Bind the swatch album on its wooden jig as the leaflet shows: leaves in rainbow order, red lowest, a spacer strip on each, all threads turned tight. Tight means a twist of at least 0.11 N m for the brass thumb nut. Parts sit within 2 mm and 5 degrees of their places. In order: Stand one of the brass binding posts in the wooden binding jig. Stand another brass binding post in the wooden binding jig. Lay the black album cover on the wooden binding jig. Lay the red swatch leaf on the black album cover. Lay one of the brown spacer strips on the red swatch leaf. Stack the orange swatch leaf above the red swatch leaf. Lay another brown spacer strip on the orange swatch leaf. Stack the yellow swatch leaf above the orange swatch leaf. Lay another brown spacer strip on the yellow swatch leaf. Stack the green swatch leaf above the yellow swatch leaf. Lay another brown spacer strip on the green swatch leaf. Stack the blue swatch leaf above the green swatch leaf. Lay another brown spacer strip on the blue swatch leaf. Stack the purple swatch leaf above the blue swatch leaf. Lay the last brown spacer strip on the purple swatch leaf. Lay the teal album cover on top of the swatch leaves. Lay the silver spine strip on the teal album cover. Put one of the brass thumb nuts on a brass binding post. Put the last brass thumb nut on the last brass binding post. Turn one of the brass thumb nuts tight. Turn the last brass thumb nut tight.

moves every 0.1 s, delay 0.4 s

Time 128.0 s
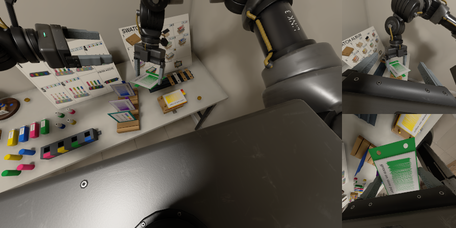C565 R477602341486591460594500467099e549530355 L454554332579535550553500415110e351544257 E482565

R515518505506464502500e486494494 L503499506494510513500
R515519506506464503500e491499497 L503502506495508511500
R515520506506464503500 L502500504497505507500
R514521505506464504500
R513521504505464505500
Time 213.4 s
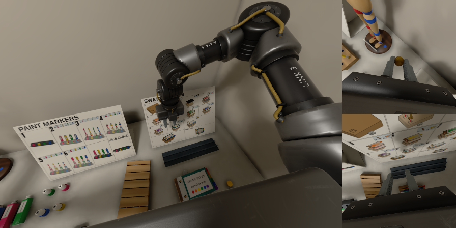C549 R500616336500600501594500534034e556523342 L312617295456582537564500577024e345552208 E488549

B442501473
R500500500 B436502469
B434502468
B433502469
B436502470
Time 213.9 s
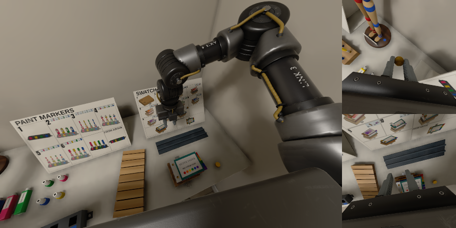C549 R500616336500600501594500534034e556523342 L311616295456582537564500577024e344552209 E488549

B437502470
B443501473
B450501477
B457501479
L500501501 B466501483
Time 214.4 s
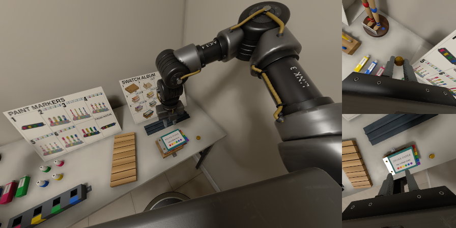C549 R500616336500600501594500534034e556523343 L311616295456582537564500577024e344552209 E488549

B476500489
R499501502 L499501501 B487500495
L498501501500500500500
L499502502
hold
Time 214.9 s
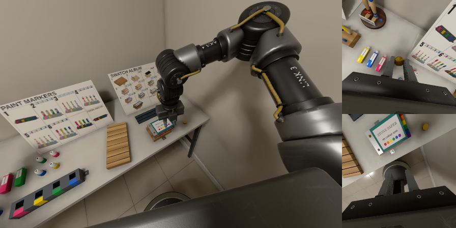C549 R500616336500600501594500534034e556523343 L312616295456582537564500577024e344552210 E488549

L501499500
hold
hold
hold
hold
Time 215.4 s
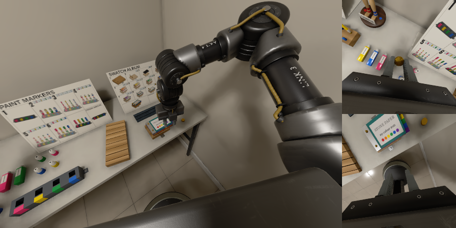C549 R500616336500600501594500534034e556523342 L312617295456582537564500577024e345552208 E488549

hold
hold
R504506506500498500508 L508501506499501500500
R507512513500495500500 L518504514499503499500
R511518524499493500500 L529508524498505498500
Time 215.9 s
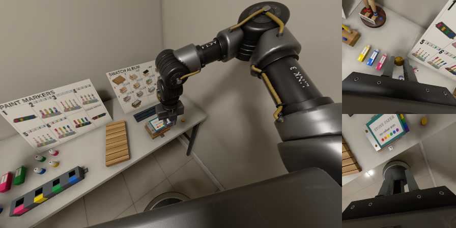C549 R500616336500600501594500534034e556523342 L312617295456582537564500577024e345552208 E488549

R515521533498490500500 L537511531498507498500
R520524541498487499500 L545513536498509499500
R524525545499485499500 L550513538498511499500
R525527546500484500500 L553513538499512499500
R525528546500483500500 L554512537499513499500
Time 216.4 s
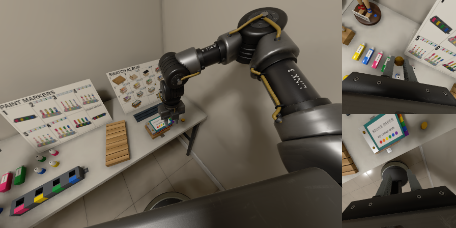C549 R502620341500600501592500540042e559527344 L318618301459583538567500574024e344555214 E488549

R525531544501482500500 L555512536499514499500e506511540
R523532541502482501500 L556511534500514499500e508504540
R519534532502484502500 L557510533500515500500e509502540
R513532523502488501500e501526503 L558510530500515500500e511501540
R506526513501493501500 L559509527500515500500
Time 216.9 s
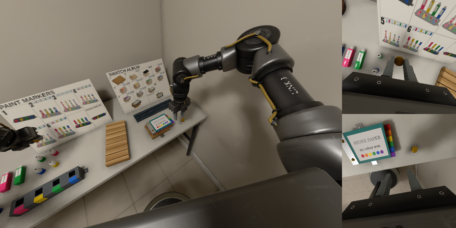C549 R514634364501600498577500564042e564536346 L344625320468585543580500559024e345566234 E488549

R501519505501497501500 L561509525499515499500e516503541
R499510500 L562509524499515499500e519502542
L562507522499515499500e522504541
L563507519499514500500e526500543
L563506518498513500500e527497543
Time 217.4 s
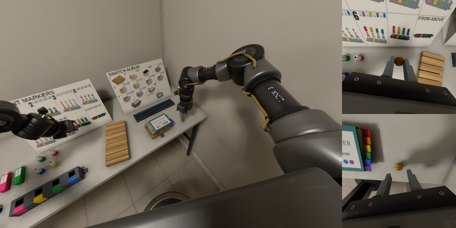C549 R522651379500600499559501581042e564548348 L374631337481585549593500536024e350568256 E488549

L564505517498513500500e533501543
L564505515497512499500e536497542
L563505513497511500500e538492541
L564503513497510500500e544494540
R501500500 L565502511496509500500e550492539
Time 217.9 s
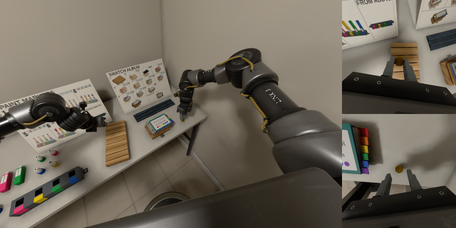C549 R522653380500600500559500581042e564550348 L407635350494586550599500510024e362569279 E488549

L562501510496508500500e551486535
L556501510496506500500
L548501508496504500500
L535502506497502500500
L522502504
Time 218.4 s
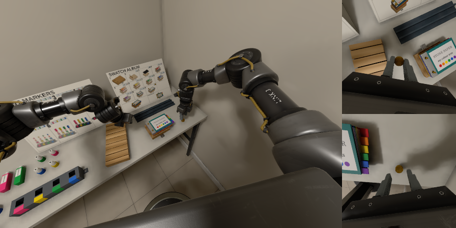C549 R522653380500600500559500581042e564550348 L441638357504589545600500491024e384566302 E488549

L511502502
L504501500500500500500
hold
hold
R499507500500500499500 L499503500
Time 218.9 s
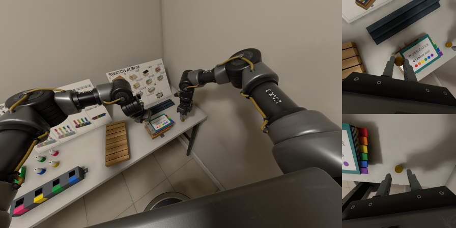C549 R522654380499600500559500581042e564550348 L463639362506592539599500484024e404564313 E488549

R499514500 L498507500
R499519500 L498511500
R499520500e497518500 L499512500
R499516500e499519500 L500511499
R500510500500500500494e501514499 L501509499
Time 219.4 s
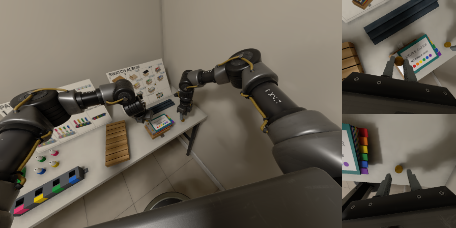C549 R522654380500600500559500581042e563551348 L465640362506592539599500484024e405565313 E488549

R501505500 L501507500
R500502500500500500494 L500505500
R499499500500500500494 L499504500
R500499499500500500494 L499504500
R500500499500500500494 L500502500
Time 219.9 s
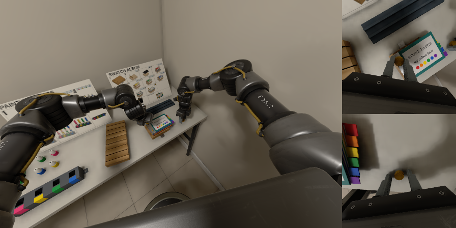C549 R522663380501600500559500581039e562559348 L464646362506592539599500484024e405569312 E488549

R500500500500500500494
R500500500500500500494
hold
R500500500500500500494
hold
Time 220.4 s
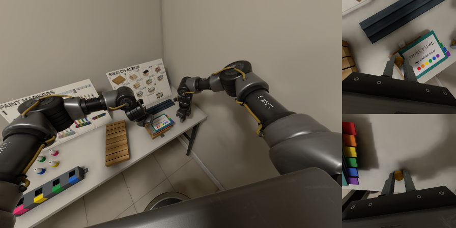C549 R522663380501600500559500581024e562560348 L464648362507592539599500484024e405570312 E488549

hold
hold
hold
L500500500500500501510
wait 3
L500500499498500500500
L500501499494500501500
L500501500490500502500
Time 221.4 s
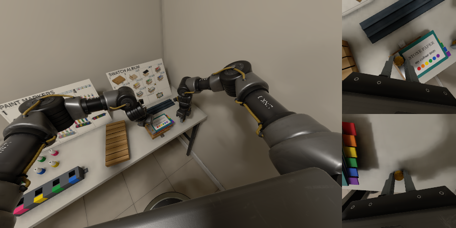C549 R522663380501600500559500581024e562560348 L464648362506592539599501484034e405570312 E488549

L500501501485500502500e524484510
L500501500482500503500e530477511
L500500500482500503500e535477511
L500500499485500503500
L500499500489500503500e529490505
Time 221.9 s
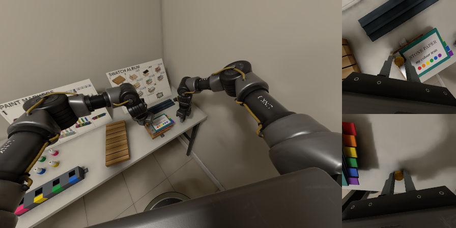C549 R522663380501600500559500581024e562560348 L464648362504596529599500484034e409569314 E488549

L500499500492500501500
hold
hold
hold
hold
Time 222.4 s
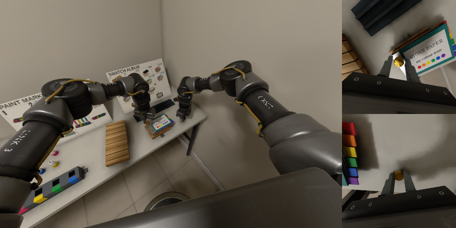C549 R522663380501600500559500581024e562560348 L464648362500600502599501484034e424560318 E488549

L500500500500498501500e502496499
L500500500500492501500e503494500
L500499499500475500500
L500500499500462500466e498504498
L500500499500474500500
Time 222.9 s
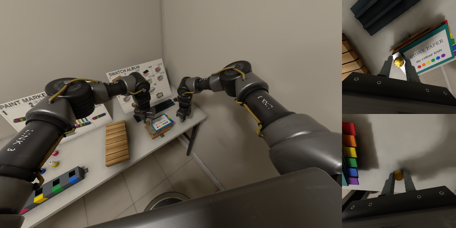C549 R522663380501600500559500581024e562560348 L464648362500600500599500484034e427560319 E488549

L500500500500498500500
L500500499500525500500
L500500500500546500500
L500500500500556500500
L500500500500556500500e503486502
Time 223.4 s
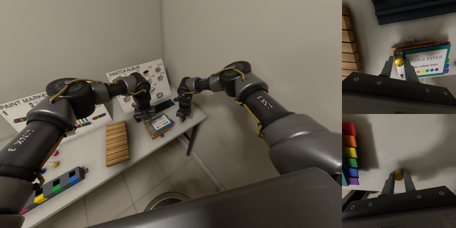C549 R522664380501600500559500581024e562560348 L464649362500600500597501523025e427560319 E488549

L501500500500557500500
L501500500500557500500
L501500500500556500500e506485500
L500500499499557500500
L500500499499557500500
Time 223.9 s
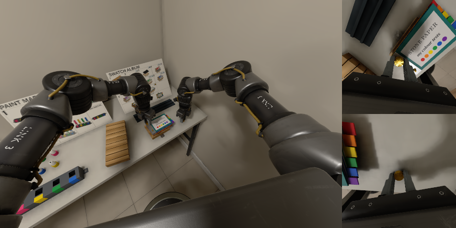C549 R522663380501600500559500581024e562560348 L464648362500600500580500440024e428554319 E488549

L500500499500557500500e501493500
L500500499500557500500e500498500
L500500499499556500500e500501500
L500500499499556500500e500502500
L500500499499557500500e501502500
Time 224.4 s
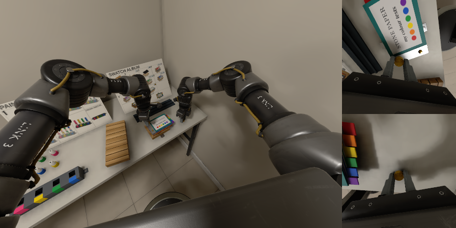C549 R522664380501600500559500581024e561560348 L464649362500600500488500401024e431548319 E488549

L500500499500557500500e499501500
L500500499500556500500e500500500
L500500499500556500500e500499500
L500500500499556500500e502502500
L500500500499557500500e502499500
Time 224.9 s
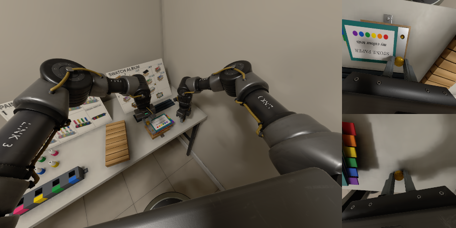C549 R522663380501600500559500581024e562560348 L464648362500600500408500460024e431547319 E488549

L500500500500557500500e500501500
L500500499500557500500e500502500
L500500500500557500500e500502500
L500500500500557500500e500499500
L500500500500557500500e500498500
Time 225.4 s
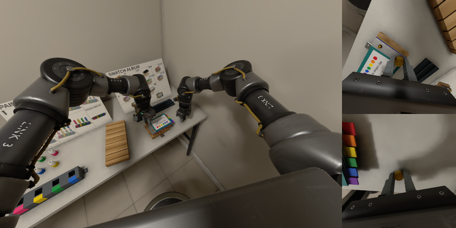C549 R522663380501600500559500581024e562559348 L464648362500600500419500559024e431546319 E488549

L500500500500557500500e500498500
L500500500500553500500
L500500500500533500500
L500500500500512500500
hold
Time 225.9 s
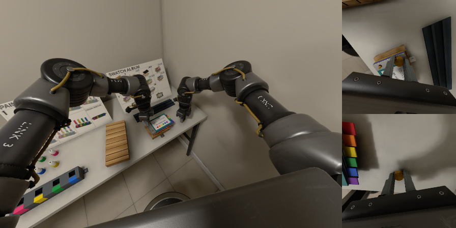C549 R522663380501600500559500581024e562560348 L464648362499600500511500599024e431547319 E488549

hold
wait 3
L500500500500498500510
L500500500500492500500
L500500500500473499500
L500500500500454499500
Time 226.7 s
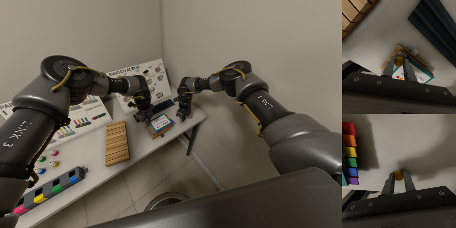C549 R522663380501600500559500581024e562560348 L464649362499600500549500587024e432545319 E488549

L500500500500445500500
L499500500500444500500
L500500499500443500500
L500500499500443500500
L500500500500444500500
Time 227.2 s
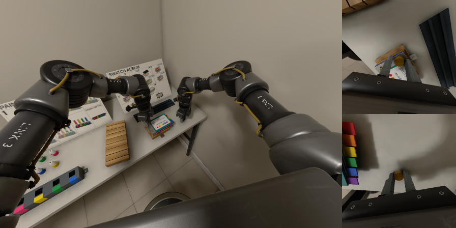C549 R522663380501600500559500581024e562560348 L464648362500600500503500600034e430548319 E488549

L500501500500444500500e499508501
L500500500500443500500
L500500500500444500500e500502501
L500500500500444500500e501498500
L500499500500443500500e501495500
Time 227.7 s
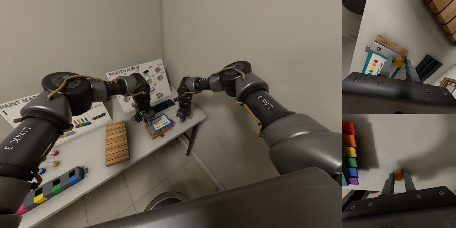C549 R522663380501600500559500581024e562560348 L464648362500600500415500553034e427556319 E488549

L501500499500443500500
L500500499500444500500e500501501
L500500500500444500500e501498499
L500499501500444500500e502499501
L500500499500443500500e501499501
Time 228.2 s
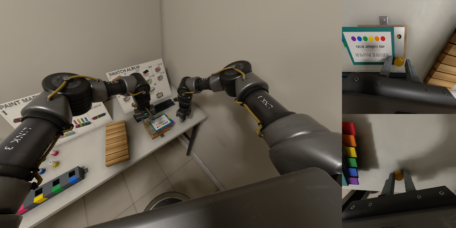C549 R522663380501600500559500581024e562560348 L464648362500600500412500452034e427556319 E488549

L500500499500443500500e500500500
L500500500500443500500e501501500
L500500500500444499500e499501501
L500500500500444500500e501498499
L500500500500444500500e501500500
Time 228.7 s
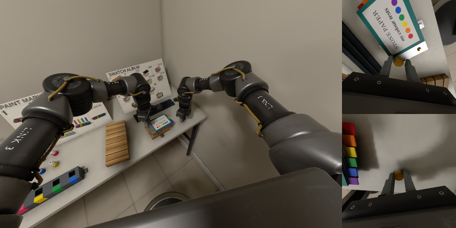C549 R522663380501600500559500581024e561560348 L464648362500600500497500400034e427556319 E488549

L500500500500443500500e501501501
L499500500500443499500e498500501
L500500500500444499500
L500499500500448500466e499508500
L500500499500469500500
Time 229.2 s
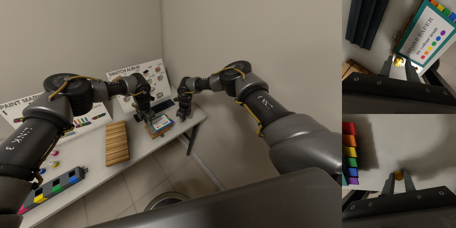C549 R522664380501600500559500581024e561560348 L464649362500600500585500447034e427557319 E488549

L500500499500496500500
L500500500500525500500
L500500500500546500500
L500500500500555500500e504485502
L500500500500557501500
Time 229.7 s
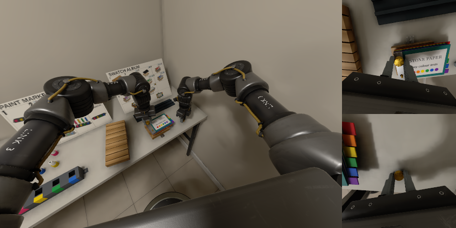C549 R522663380501600500559500581024e562560348 L464648362500600500597500523024e427558319 E488549

L500500500500557501500
L500500500500557500500
L500500500500557500500e506484500
L500500500500557500500
L500500500500557501500e505494500
